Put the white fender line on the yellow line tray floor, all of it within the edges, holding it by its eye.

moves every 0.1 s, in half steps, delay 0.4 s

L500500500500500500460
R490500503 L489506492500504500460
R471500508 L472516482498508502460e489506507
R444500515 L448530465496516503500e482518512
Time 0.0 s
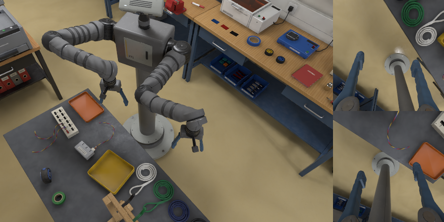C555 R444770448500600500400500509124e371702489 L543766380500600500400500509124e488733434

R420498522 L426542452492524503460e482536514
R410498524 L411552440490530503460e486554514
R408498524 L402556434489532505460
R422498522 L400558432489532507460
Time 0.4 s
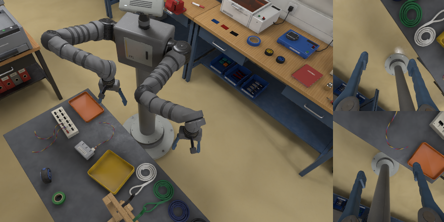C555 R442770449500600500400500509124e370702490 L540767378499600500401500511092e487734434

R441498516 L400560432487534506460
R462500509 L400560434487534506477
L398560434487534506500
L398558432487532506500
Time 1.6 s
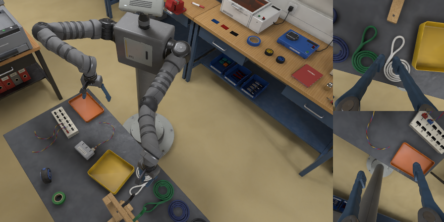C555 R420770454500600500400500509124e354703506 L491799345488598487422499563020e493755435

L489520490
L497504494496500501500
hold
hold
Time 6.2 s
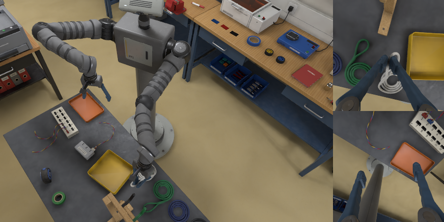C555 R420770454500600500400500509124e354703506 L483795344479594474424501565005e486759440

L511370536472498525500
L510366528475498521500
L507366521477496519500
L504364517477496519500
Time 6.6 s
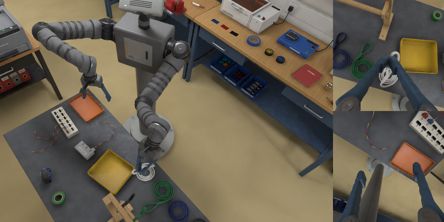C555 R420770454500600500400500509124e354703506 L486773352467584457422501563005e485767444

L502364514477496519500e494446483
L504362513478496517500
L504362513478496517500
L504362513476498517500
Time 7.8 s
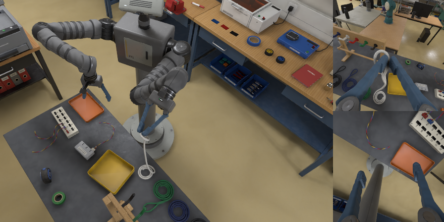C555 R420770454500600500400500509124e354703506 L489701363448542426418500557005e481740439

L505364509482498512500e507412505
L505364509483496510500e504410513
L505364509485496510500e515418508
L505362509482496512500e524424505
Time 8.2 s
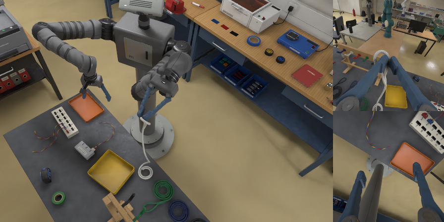C555 R420770454500600500400500509124e354703506 L490677365447529420417500556005e484728436

L503362506480498513500e521424511
L503364504478498515500e511422522
L501362504476498515500e504422531
L502362502476498517500e504426533
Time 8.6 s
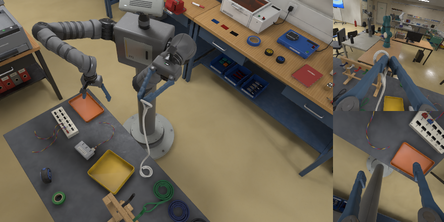C555 R420770454500600500400500509124e354703506 L491653366446518418416500555005e486713437

L500362502474498517500e506430533
L498364502473498519500e508436531
L490378501474498517500
L480396499478500513500
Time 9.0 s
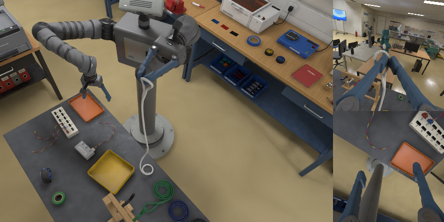C555 R420770454500600500400500509124e354703506 L491629367446505416416500554005e490699440

L466422499483502510500
L454446500489502507500
L443470500493504505500
L436488497498504502500
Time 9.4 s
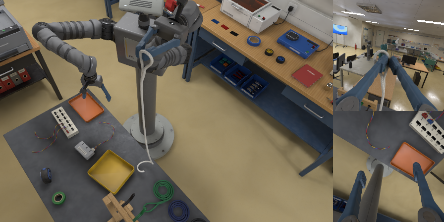C555 R420770454500600500400500509124e354703506 L491605367447488416416500554005e492686445

L434498497500506500500
L432500499502506498500
L432502499502506498500
L428502498502506498500
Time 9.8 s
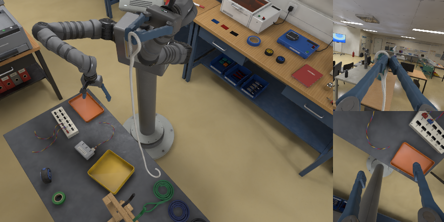C555 R420770454500600500400500509124e354703506 L484594367446479418416500555005e492681450

L428502498502506500500
L430500499502506500500
L437500500500506498500
L441500500500506498500
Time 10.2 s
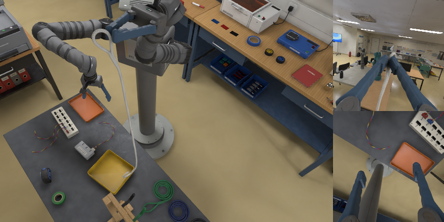C555 R420770454500600500400500509124e354703506 L472593366443480420418500558005e489680452

L446500499
L448500499502504500500
L452500500502504500500
L458500500500504498500
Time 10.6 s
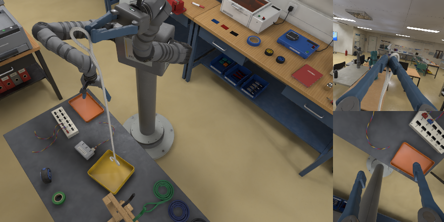C555 R420770454500600500400500509124e354703506 L460594366440481422421500561005e487680454

L466500499500504498500
L474500500
L486500500
hold
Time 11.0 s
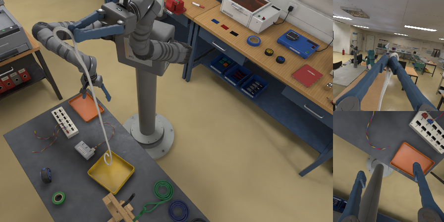C555 R420770454500600500400500509124e354703506 L450594366438482423422500563005e486678456

L498500500
hold
hold
hold
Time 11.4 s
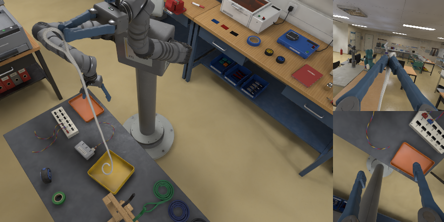C555 R420770454500600500400500509124e354703506 L445594366437483425423500564005e486677457

hold
hold
hold
hold
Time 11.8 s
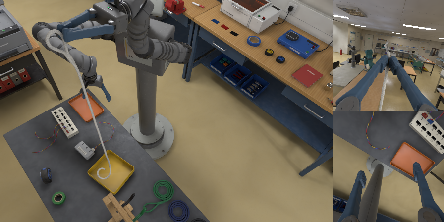C555 R420770454500600500400500509124e354703506 L445594366437483425423500564005e486677457

hold
hold
hold
hold
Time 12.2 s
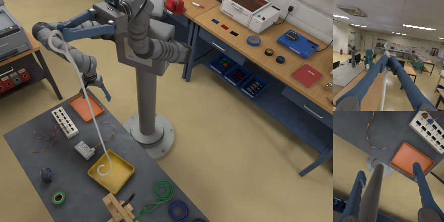C555 R420770454500600500400500509124e354703506 L445594366437483425423500564005e486677457

hold
hold
hold
hold
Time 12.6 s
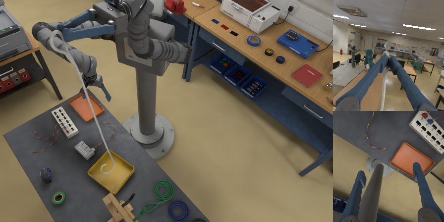C555 R420770454500600500400500509124e354703506 L445594366437483425423500564005e486677457

hold
hold
hold
hold
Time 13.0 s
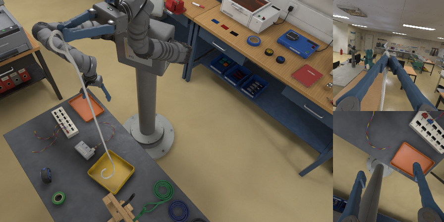C555 R420770454500600500400500509124e354703506 L445594366437483425423500564005e486677457

hold
hold
hold
hold
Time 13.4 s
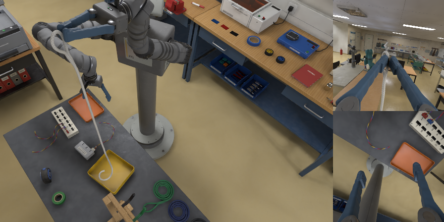C555 R420770454500600500400500509124e354703506 L445594366437483425423500564005e486677457

hold
hold
hold
hold
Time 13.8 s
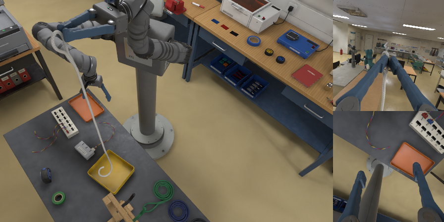C555 R420770454500600500400500509124e354703506 L445594366437483425423500564005e486677457

hold
hold
hold
hold
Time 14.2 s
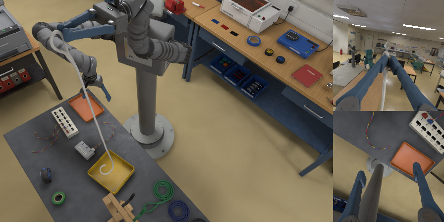C555 R420770454500600500400500509124e354703506 L445594366437483425423500564005e486677457

hold
hold
L504522501502500500500e485524490
L506548501504500499500e473550478
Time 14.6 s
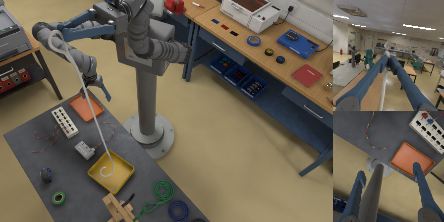C555 R420770454500600500400500509124e354703506 L445594366437483425423500564005e486677457

L506584501507502495500e460582468
L506606501507502493500e463602457
L508622503509502491500e475620444
L506630503509500491500e492626438
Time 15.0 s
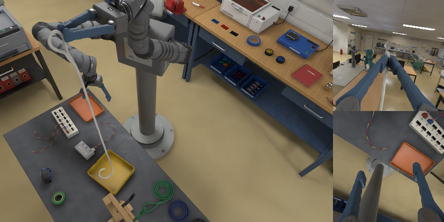C555 R420770454500600500400500509124e354703506 L445594366437483424423500564005e486678457

L504634503511500491500e497624447
L504634503511500491500e506622452
L502634502511498491500e505616466
L502634500512496489500e512614469
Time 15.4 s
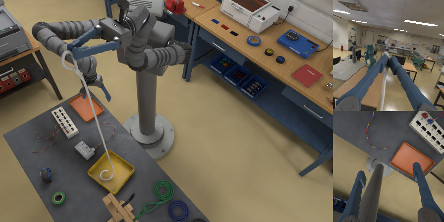C555 R420770454500600500400500509124e354703506 L447611366437487424423499564005e479695450

L498634500512496489500e515612476
L498634500512494489500e512610485
L498636498511494491500e504606499
L496636497511492491500e514606500
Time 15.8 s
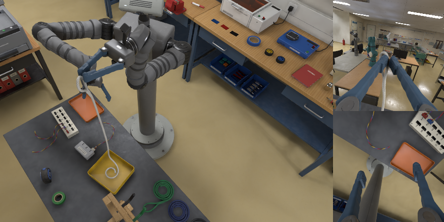C555 R420770454500600500400500509124e354703506 L448634367438495422422499563005e479717441

L497634496513490492500e525604497
L497634494513490492500e524598503
L497632496513490492500e514594516
L497632496513490492500e506590527
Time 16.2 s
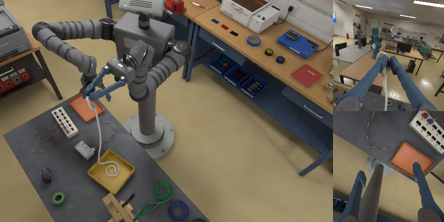C555 R420770454500600500400500509124e354703506 L448657367440503420420500560005e481736439

L497632496513490492500e504586533
L497632494515490490500e519584525
L495632491515488490500e534578517
L497632490517488490500e532572518
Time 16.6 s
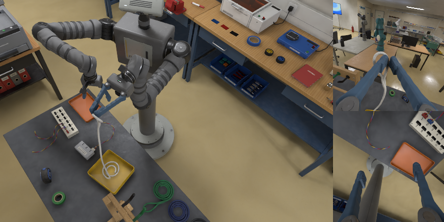C555 R420770454500600500400500509124e354703506 L447681366446511417416499555005e484755440

L498634488519488491500e521564525
L496634487522488489500e510554532
L494632485524488489500e506546531
L494632483526486489500e504540529
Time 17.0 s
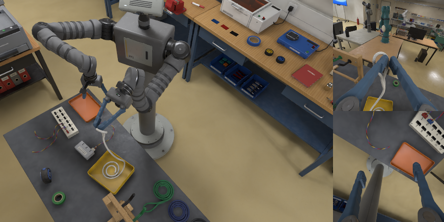C555 R420770454500600500400500509124e354703506 L447704365452521415413499549005e486770445

L496632483526486489500e502534527
L498632484528486488500e503530525
L500632482530488488500e504522519
L503632480532488488500e503514510
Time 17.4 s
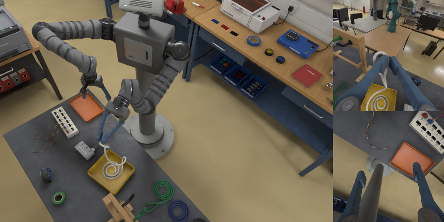C555 R420770454500600500400500509124e354703506 L446727363460534415409499542005e489781450

L507632479534486488500e504506503
L509632477536486489500e503498496
L511630477538486489500e501490490
L511630477540486489500e500484486
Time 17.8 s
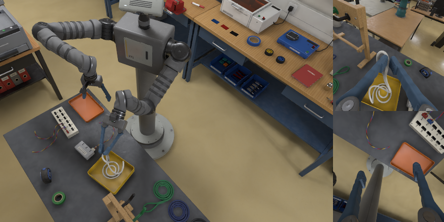C555 R420770454500600500400500509124e354703506 L446751359470550419406499534005e490786455

L509626481540484489500e498478482
L506622485540484491500e495472477
L505616491540484491500e495466475
L503612496541488493500e494460473
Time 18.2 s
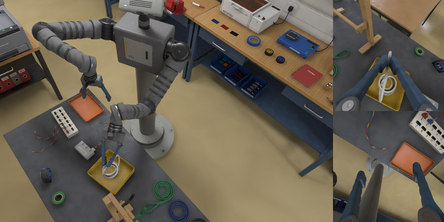C555 R420770454500600500400500509124e354703506 L447774355480568429403499526005e490787455

L500598502539490493500e496456471
L499584508535494495500
L499564508527496496500
L499546506520498499500
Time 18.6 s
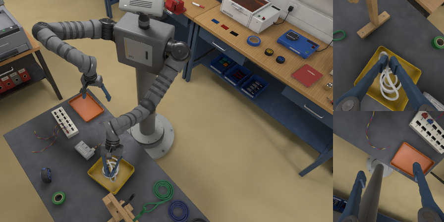C555 R420770454500600500400500509124e354703506 L448796352491584447401499516005e489782451

L497524504
hold
hold
hold
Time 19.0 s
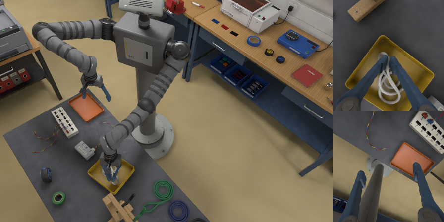C555 R420770454500600500400500509124e354703506 L448812353496594466401500512005e489774446

L500500500500500500515
hold
hold
hold
hold
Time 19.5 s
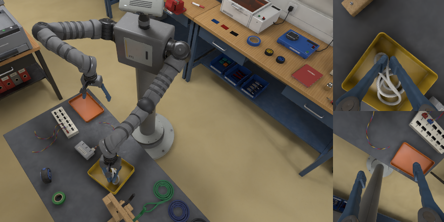C555 R420770454500600500400500509124e354703506 L448815353496595471401499511005e488772445

hold
L501480506
L502456512
L503424521
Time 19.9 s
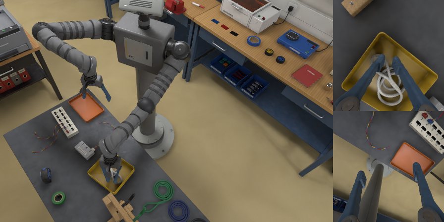C555 R420770454500600500400500509124e354703506 L448815353496595471401499511020e488772445

L504404527e506486487
L504388531e511478479
L504384533e516470472
L504388533
L504398531
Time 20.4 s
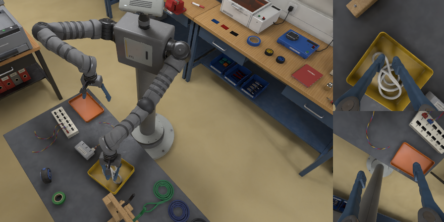C555 R420770454500600500400500509124e354703506 L448808355496595470401499511020e488772445

L505418525
L502442516
L501468508
L499486504
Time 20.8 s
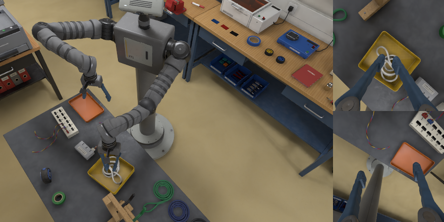C555 R420770454500600500400500509124e354703506 L449789361496595470401499511020e491769441

hold
hold
hold
hold
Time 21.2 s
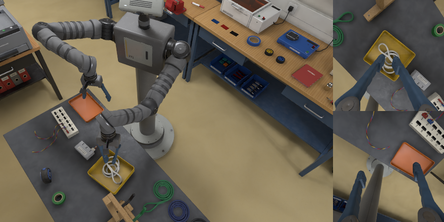C555 R420770454500600500400500509124e354703506 L449777364496595470401499511020e493764438

hold
hold
hold
hold
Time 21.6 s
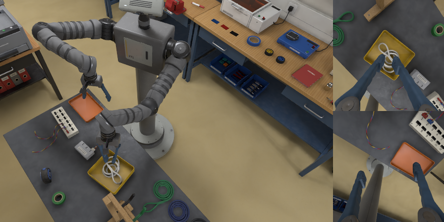C555 R420770454500600500400500509124e354703506 L449777365496595470401499511020e493764437

hold
hold
hold
hold
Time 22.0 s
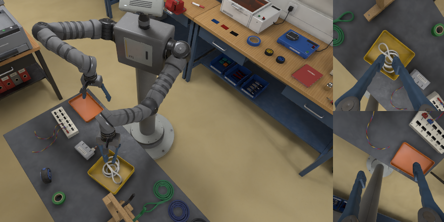C555 R420770454500600500400500509124e354703506 L449777365496595471401499511020e493763437

hold
hold
hold
hold
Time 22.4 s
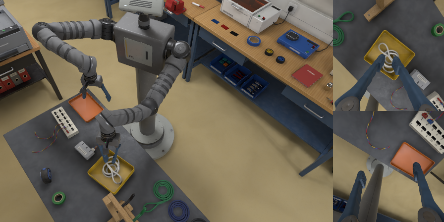C555 R420770454500600500400500509124e354703506 L449777365496595471401499511020e493763437

done
